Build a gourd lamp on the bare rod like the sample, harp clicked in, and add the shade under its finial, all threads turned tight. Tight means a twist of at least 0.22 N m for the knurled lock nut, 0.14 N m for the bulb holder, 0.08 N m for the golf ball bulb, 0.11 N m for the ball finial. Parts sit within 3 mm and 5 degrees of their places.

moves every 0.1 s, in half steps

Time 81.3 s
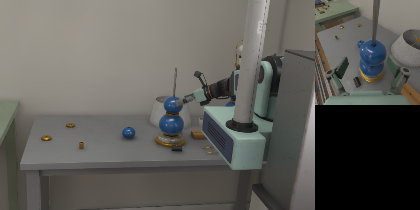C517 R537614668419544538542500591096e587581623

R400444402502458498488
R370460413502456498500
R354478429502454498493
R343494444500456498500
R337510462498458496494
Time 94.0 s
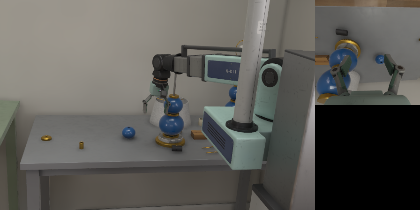C517 R507626654495599509405498469083e529565629

R411554524505402440500
R409558530501404438500
R409560536499406436500
R409562542496408432500
R411562548492410428500
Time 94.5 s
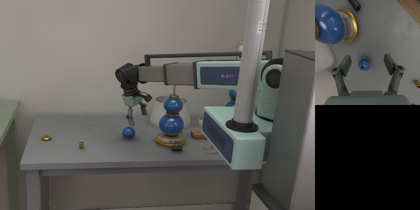C517 R489638660531593519453532418083e493578633

R413562552488414426500
R417564554484418422500
R423564558480422418500
R429564558478428415500
R443560557476436413500
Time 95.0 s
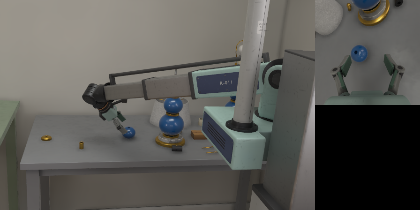C517 R473651672563569536523528407083e459602637

R459552549476446417500
R477538535478458429500
R489524522483472448500
R498510512491484468500
hold
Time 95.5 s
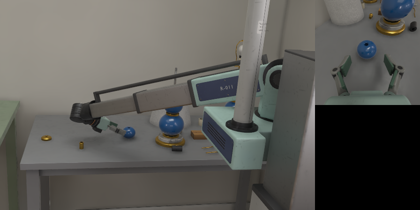C517 R468657678577545546551501414083e445623638

hold
hold
hold
R514508508
R530518519
R545526527
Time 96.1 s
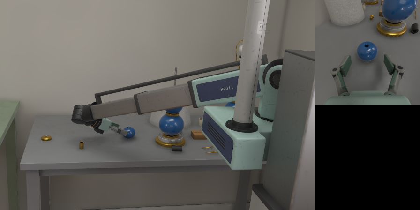C517 R471659679577544547552500414083e446625639

R551528531
R545526527
R536520521
R520512512
hold
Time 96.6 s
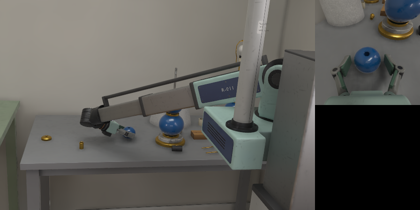C517 R479663684577544547552500414083e453629644

R502502502
R502500500498500500460
R500500500498500500460
R500500500500500500460
hold
R500500500500500500460
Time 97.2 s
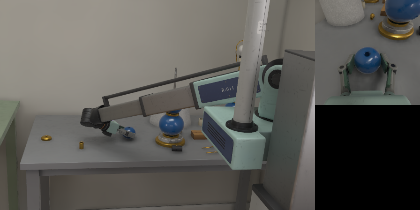C517 R479663684577544546552500414064e454629644

R500500500500500500490
R500500500500500500490
R500500500500500500490
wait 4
R500482500
R500462500
R502434500502498500500
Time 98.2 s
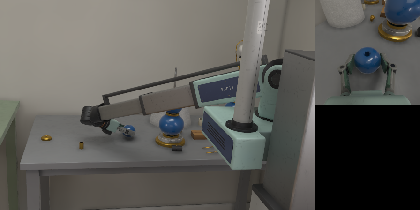C517 R479660684577544546552500414064e454627644

R506410502504496500500
R516382504506494500500
R524354505508494502500
R534338507510496502500
R538330507510496502500
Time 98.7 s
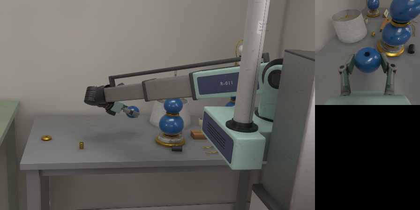C517 R483633685575543551554505416064e459605642

R542328507510496502500
R548328505508496502500
R554330503506498502500
R560332499506498502500
R568336496506500500500
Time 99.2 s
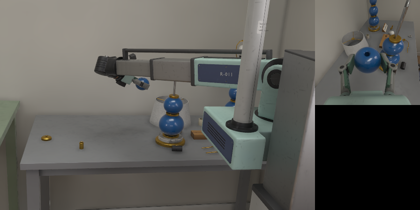C517 R493599686572542554556510418064e470575640

R580342492
R598354486500502498500
R615370479498504496500
R629398471494506496500
R633428467490506494500
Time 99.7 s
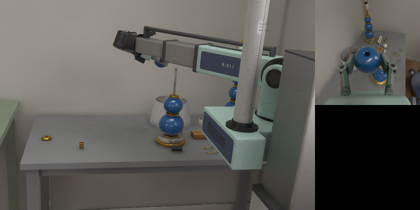C517 R515572683574542552554508417064e489550637

R617464469486506494500
R591488474486506494500
R552500483488504496500
R526502493
hold
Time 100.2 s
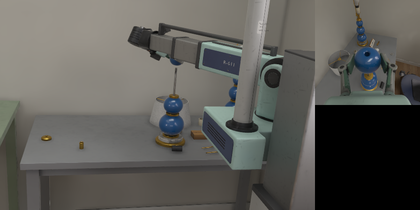C517 R529569679577544547552500415064e503545634

R502500500
hold
hold
R500508500
R500516500
R500524500
